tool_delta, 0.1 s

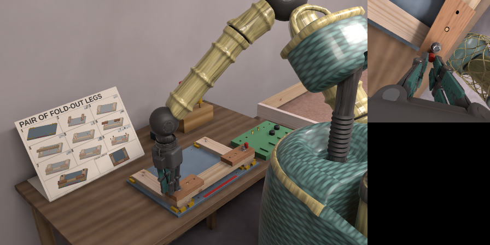R -84 757 1030, 1 100 0, 84 -1 -54, 14. Camera 862, -2 46 89, 100 5 0

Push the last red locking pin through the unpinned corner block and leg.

R500500505500500500494
